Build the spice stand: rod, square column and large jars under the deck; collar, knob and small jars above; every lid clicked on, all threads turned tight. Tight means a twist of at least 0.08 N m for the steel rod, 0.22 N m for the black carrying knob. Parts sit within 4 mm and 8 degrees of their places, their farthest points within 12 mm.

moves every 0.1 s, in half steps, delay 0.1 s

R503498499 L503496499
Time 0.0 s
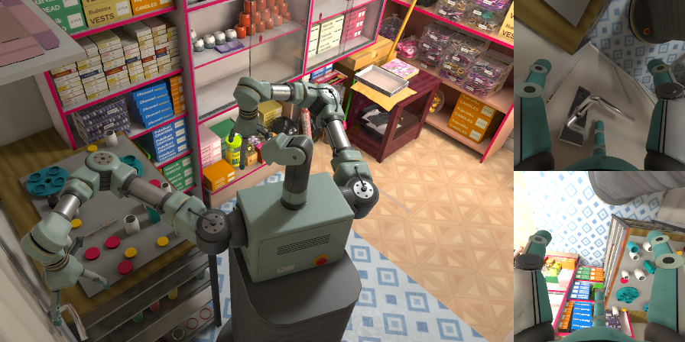C544 R501732516500600500404500471142t500418647i571541647m429541647e564695538 L385755393500600500596500529142t500582647i571459647m429459647e399705461

B500499501
B501498505
B501495511
B502492517
B503489523
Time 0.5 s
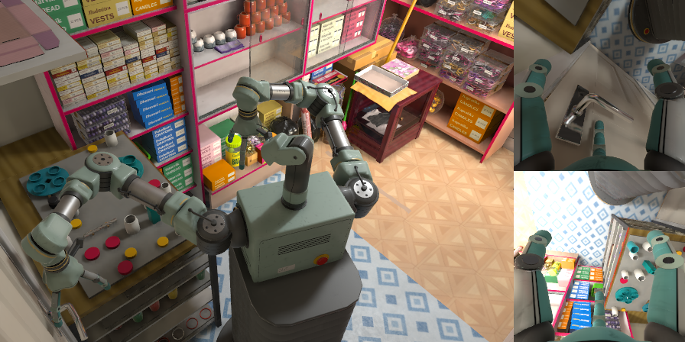C544 R500732516500600500405500470142t500418647i571541647m429541647e563695538 L386755392500600500595500531142t500582647i571459647m429459647e399705459

L505496498 B504487529
B504485534
B505482539
B506480544
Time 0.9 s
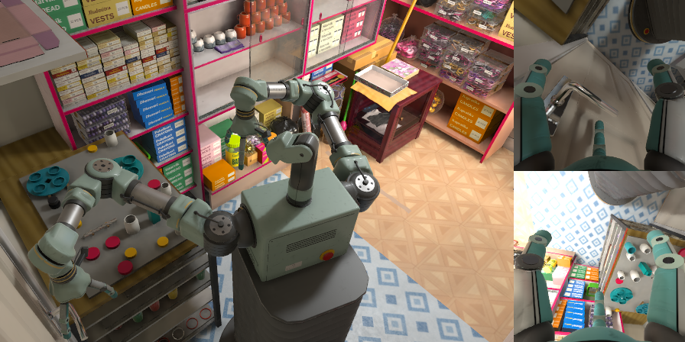C544 R498732517500600500407500463142t500418647i571541647m429541647e559695543 L393755384500600500593500538142t500582647i571459647m429459647e401705452

B507477550
B508476555
B509473560
B509471564
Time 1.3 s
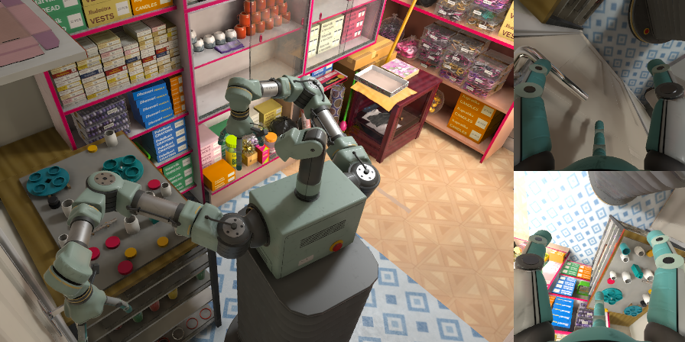C544 R494732516500600500413500451142t500418647i571541647m429541647e551695551 L407755371500600500587500550142t500582647i571459647m429459647e406705439

R503498499 B509469568
B510468572
B511466576
B512464580
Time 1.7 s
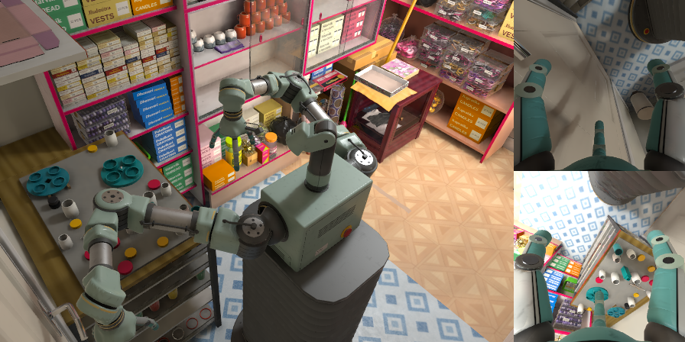C544 R488732514500600500424500435142t500418647i571541647m429541647e538695559 L430755356500600500576500565142t500582647i571459647m429459647e416705423

B513463583
B513462585
B513461587
B514460590
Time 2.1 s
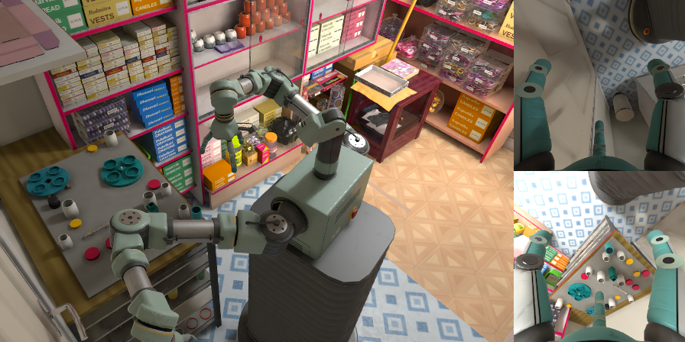C544 R481732511500600500440500420142t500418647i571541647m429541647e520695566 L460755344500600500560500580142t500582647i571459647m429459647e432705406

B514459592
B514459593
B514458594
B515458595
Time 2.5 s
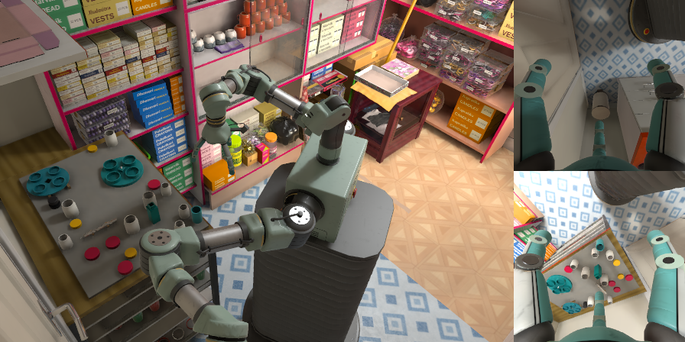C544 R475732506500600500462500408142t500418647i571541647m429541647e499695568 L496755338500600500538500592142t500582647i571459647m429459647e453705392

B515457595
B515458595
B515458595
B515458594
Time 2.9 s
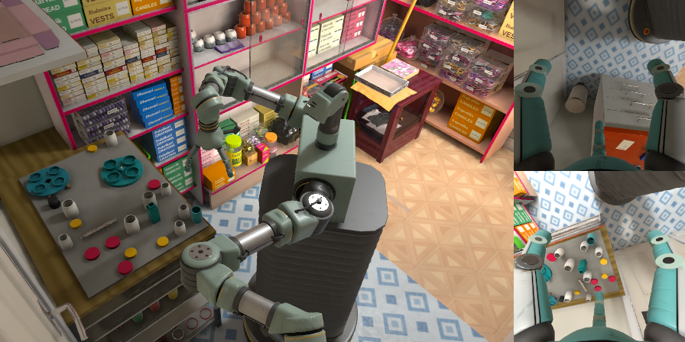C544 R470732499500600500487500401142t500418647i571541647m429541647e477695566 L534755343500600500513500599142t500582647i571459647m429459647e479705383

B514458592
B514459591
B514461590
B514461588
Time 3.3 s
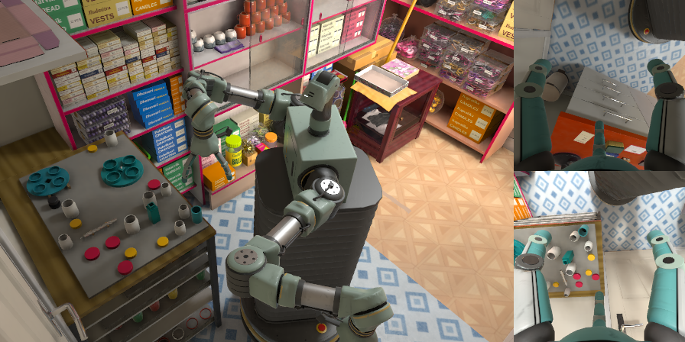C544 R467732492500600500513500401142t500418647i571541647m429541647e457695557 L569755357500600500487500599142t500582647i571459647m429459647e505705382

B513462585
B512463582
B511465578
B511467575
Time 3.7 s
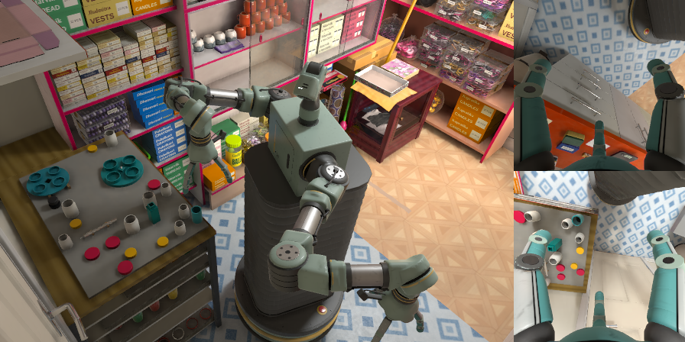C544 R466732484500600500536500407142t500418647i571541647m429541647e441695545 L597755377500600500464500593142t500582647i571459647m429459647e529705386

B510468571
B510470568
B509471563
B509474559
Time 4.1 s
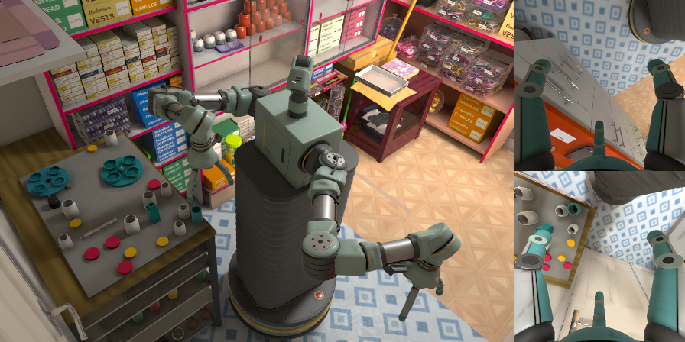C544 R467732477500600500554500416142t500418647i571541647m429541647e430695532 L616755398500600500446500584142t500582647i571459647m429459647e548705394

B507476554
B507478549
B506480544
B505482539
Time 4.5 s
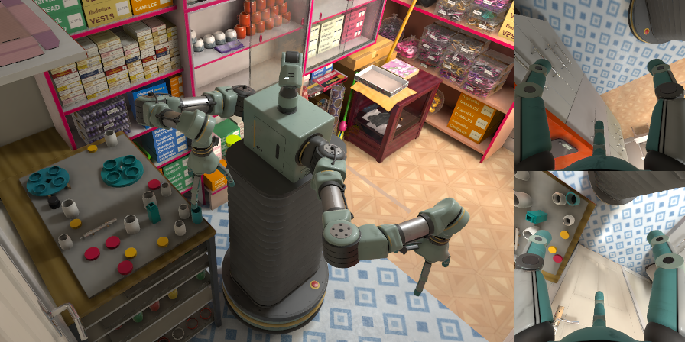C544 R468732473500600500566500425142t500418647i571541647m429541647e423695521 L628755417500600500434500575142t500582647i571459647m429459647e561705402

B504485533
B503487527
B503490522
B502493516
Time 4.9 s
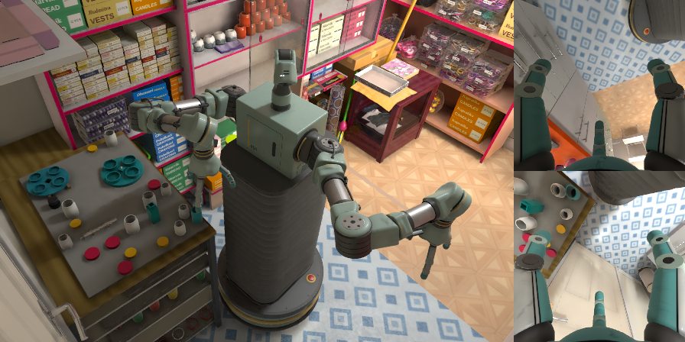C544 R470732470500600500573500432142t500418647i571541647m429541647e420695514 L634755430500600500427500568142t500582647i571459647m429459647e569705409

B502496510
hold
hold
hold
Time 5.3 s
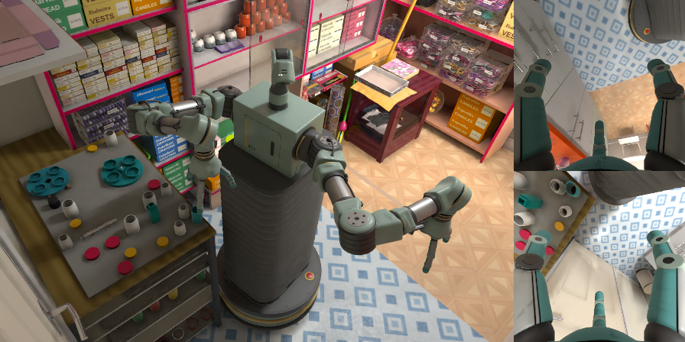C544 R470732469500600500575500434142t500418647i571541647m429541647e419695511 L635755434500600500425500566142t500582647i571459647m429459647e571705411

hold
hold
hold
hold
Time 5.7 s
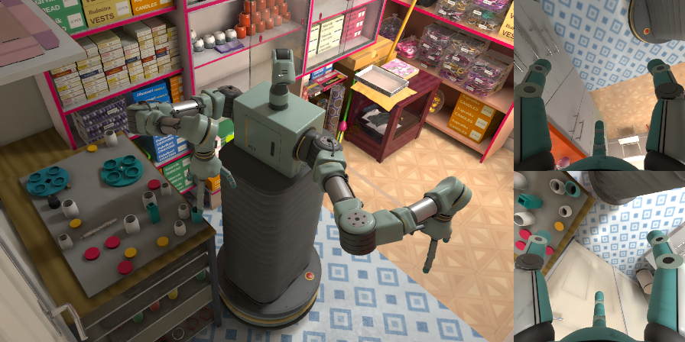C544 R470732469500600500575500434142t500418647i571541647m429541647e419695511 L636755434500600500425500566142t500582647i571459647m429459647e571705411

hold
R483508507500488500500t500508500i493496500m507496500
R466518511500472500500t500512500i490494500m510494500
R441532516500454500500t500511500i491495500m509495500
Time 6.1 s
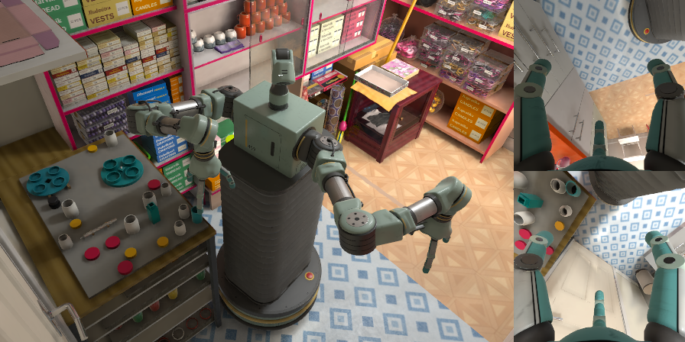C544 R469733469500600500577500436137t500423647i566538647m434538647e419695511 L636755434500600500425500566142t500582647i571459647m429459647e571705411

R424540519500442500500t500508499i491495499m509495499
R412548522500434500500t500506500i491495500m509495500
R409550523500428500500t500505500i491495500m509495500
R407552522498426499500t500506500i490494500m510494500
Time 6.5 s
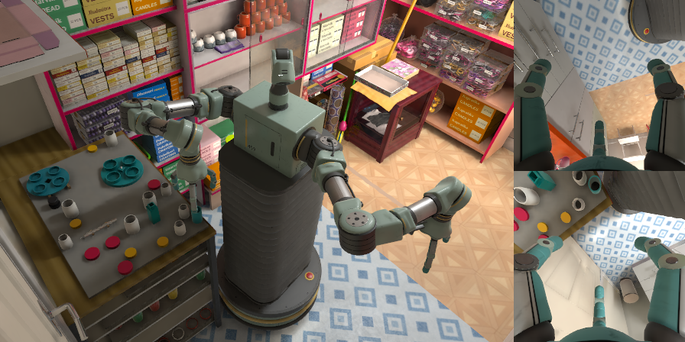C544 R457740471500600500593500463111t500435647i554531647m446531647e411698519 L635755434500600500425500566142t500582647i571459647m429459647e571705411

R407552522500426500500t500507500i490494500m510494500
R407552524500426500500t500508500i490494500m510494500
R405552523500426500500t500508500i490494500m510494500
R405552523499426502500t500508500i490494500m510494500
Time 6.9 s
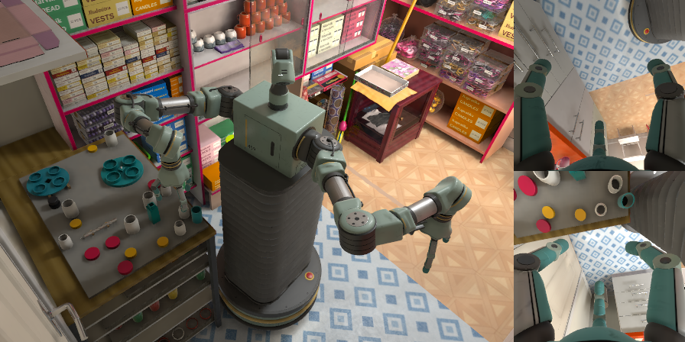C544 R443748475500600500600500503087t500443647i543525647m457525647e403701530 L635755434500600500425500566142t500582647i571459647m429459647e571705411

R405554523499426502500t500508500i490494500m510494500
R407552524499424502500t500508500i489494500m511494500
R407552522500424500500t500511500i489494500m511494500
R406552522498424499500t500512500i489494500m511494500
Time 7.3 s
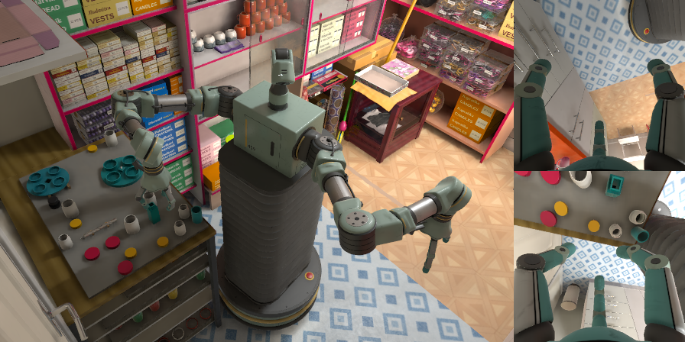C544 R427757478500600500590500543061t500454647i530517647m470517647e398704540 L635755434500600500425500566142t500582647i571459647m429459647e571705411

R406552522498426499500t500512500i495497500m505497500
R405554523500426500500t500512500i495497500m505497500
R407554524499426502500t500513500
R405554523499426502500t500504499i493496498m507496498
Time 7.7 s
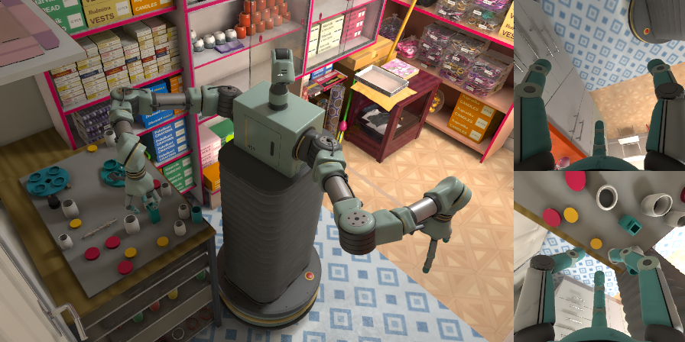C544 R412766481500600500566499575038t500469647i522513647m478513647e395707549 L635755434500600500425500566142t500582647i571459647m429459647e571705411

R406552522499424502500t500512495i482489491m518489491
R406552522499424502500t500503500i501500500m499500500
R407552522500424500500i506503502m494503502
R407552524500426500500
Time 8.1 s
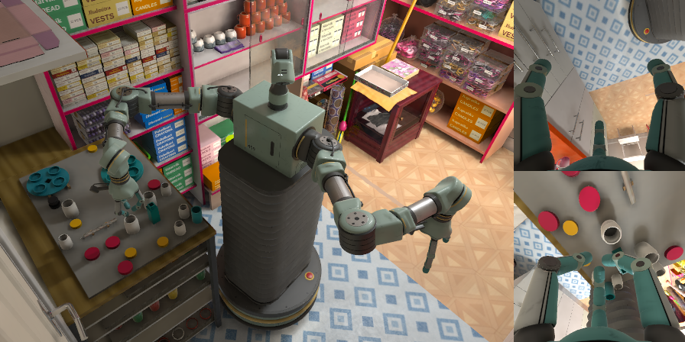C544 R397775484500600500530500596020t500478645i514508644m486508644e393710554 L635755434500600500425500566142t500582647i571459647m429459647e571705411

R407552524500426500500
R405552523497426501500
R406552522497424501500
R408552521497426501500
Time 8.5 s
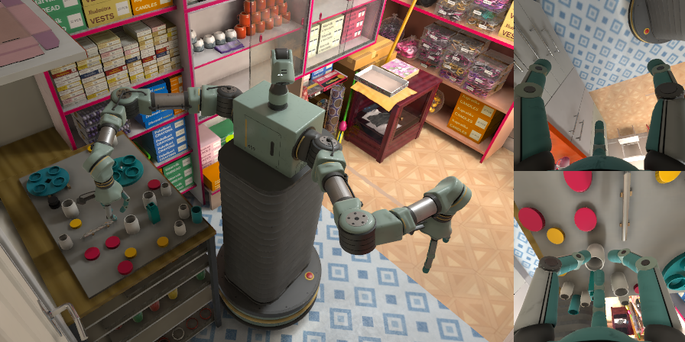C544 R382784488500600500489500599031t500477647i520511646m480511646e392713557 L635755434500600500425500566142t500582647i571459647m429459647e571705411

R413550520499428502500
R423544519499438502500
R434538517499446502500
R447530514500456500500
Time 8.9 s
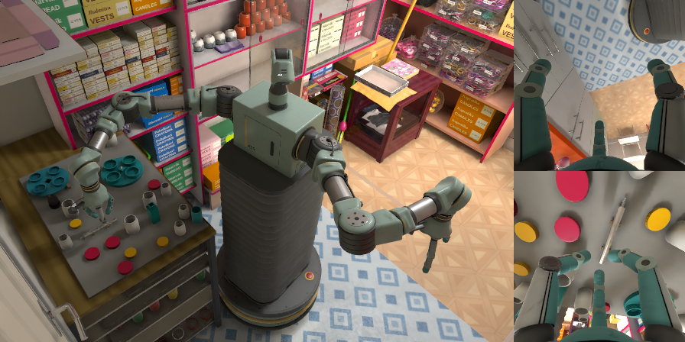C544 R368792491500600500453500588031t500477647i520511646m480511646e392718556 L635755434500600500425500566142t500582647i571459647m429459647e571705411

R456522512500464500500
R472514509
R487504505499488502500
R496500503
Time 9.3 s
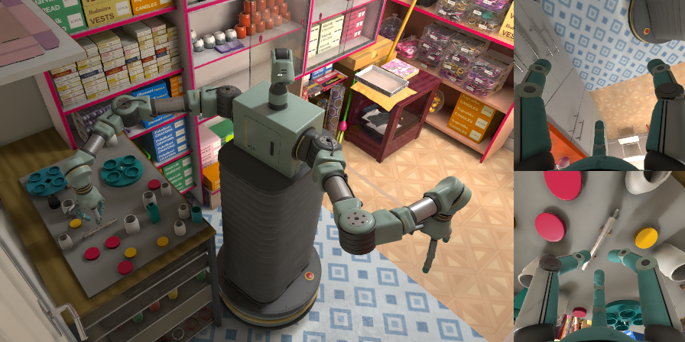C544 R361796492500600500437500578031t500477647i520511646m480511646e392721554 L635755434500600500425500566142t500582647i571459647m429459647e571705411

hold
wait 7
R502496505
hold
hold
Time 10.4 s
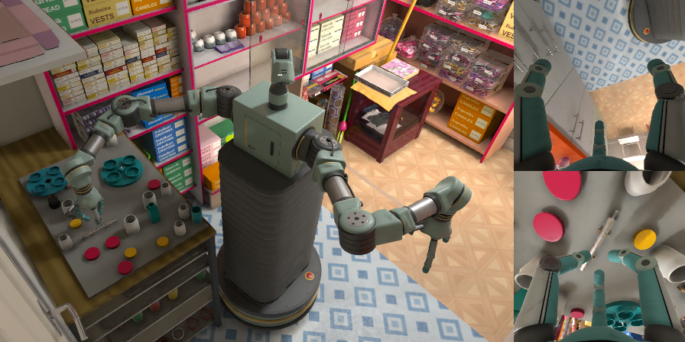C544 R361796492500600500437500577031t500477647i520511646m480511646e392720554 L635755434500600500425500566142t500582647i571459647m429459647e571705411

hold
hold
R502514501
R504530502
R504544502
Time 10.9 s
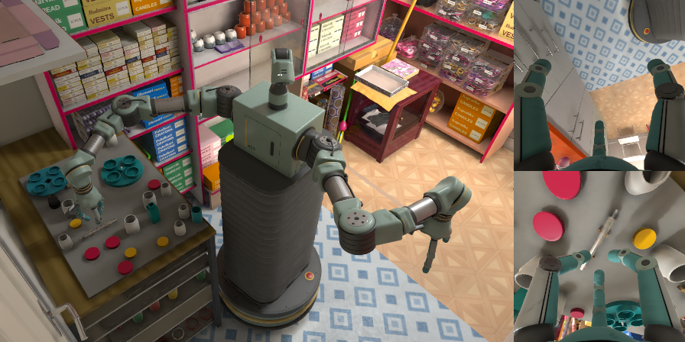C544 R361797493500600500437500577031t500477647i520511646m480511646e392720554 L635755434500600500425500566142t500582647i571459647m429459647e571705411

R504546502
R502542501
R504538502
R501534503
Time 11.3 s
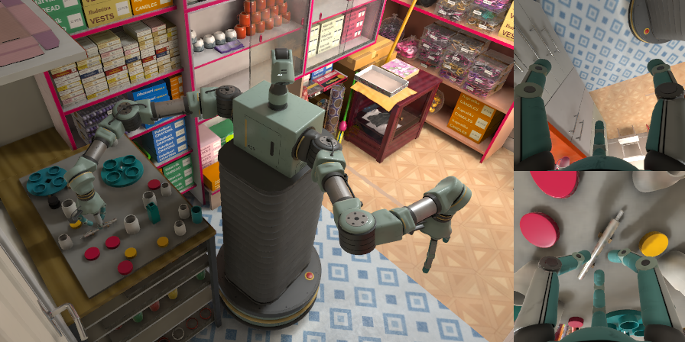C544 R362804492500600500437500577031t500477647i520511646m480511646e393725553 L635755434500600500425500566142t500582647i571459647m429459647e571705411

R501530503
R501520503
hold
R501502503
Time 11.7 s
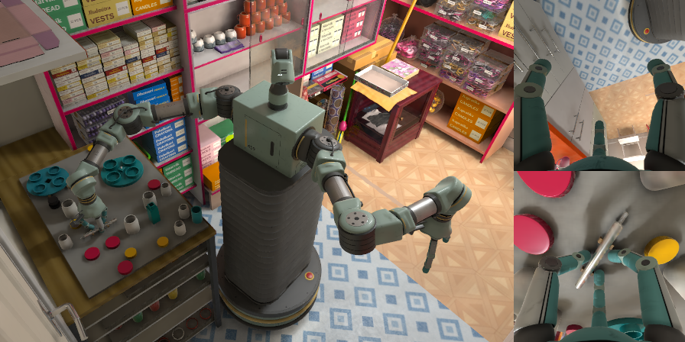C544 R362809492500600500437500577031t500477646i520511646m480512646e393728552 L635755434500600500425500566142t500582647i571459647m429459647e571705411

hold
Rt500499500
hold
Rt500508500i493496500m507496500
Rt500503499i497499499m503498499
Rt500509496i488493494m513493494
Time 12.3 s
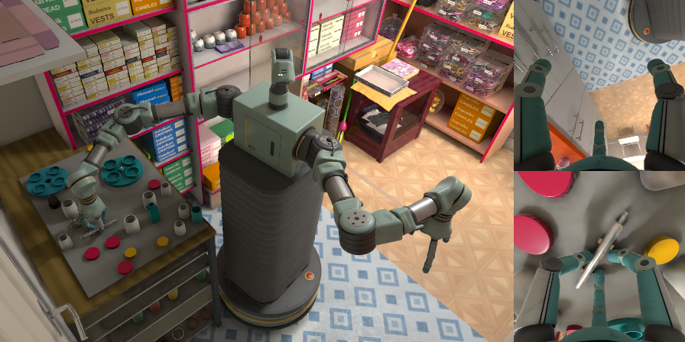C544 R362809492500600500437500577026t500480647i518510647m480511647e393728552 L636755434500600500425500566142t500582647i571459647m429459647e571705411

Rt500514493i483490490m519489490
R498494504t500515493i483490490m517490490
R500482504t500515494m512492493
R500466504t500515493i490492494m509492494
